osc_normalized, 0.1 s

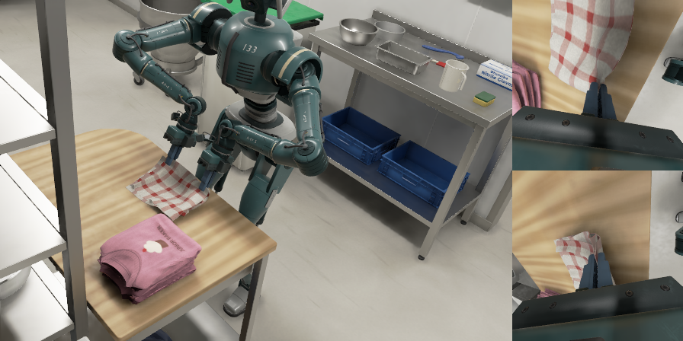R 356 -7 858, 44 0 -90, -90 1 -44, 3. L 350 163 860, 42 0 -91, -91 0 -42, 3. Base. Camera 1255 1126 1892, -62 -52 -58, -71 69 14

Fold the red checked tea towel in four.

[-0.033, 0.001, -0.042, 0.000, -0.013, 0.002, 1.00, -0.033, 0.003, -0.038, 0.001, -0.013, 0.001, 0.98, 0.000, 0.000, 0.000]
